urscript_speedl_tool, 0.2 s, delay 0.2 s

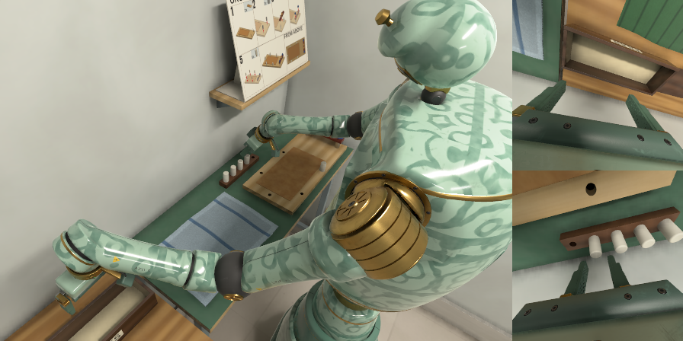R 13 801 1008, -43 85 30, -57 0 -82, 37. L -325 702 366, -22 97 13, -49 1 -87, 110. Base. Camera 882, 4 67 74, 100 -6 0

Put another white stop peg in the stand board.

speedl(in_tool([0.017, 0.000, 0.036, 0.00, 0.00, 0.00]), a=5) # right
rq_move(170) # right
speedl(in_tool([0.000, 0.000, 0.000, 0.00, 0.00, 0.00]), a=5) # left
rq_move(0) # left
set_base([0.000, 0.000, 0.00])
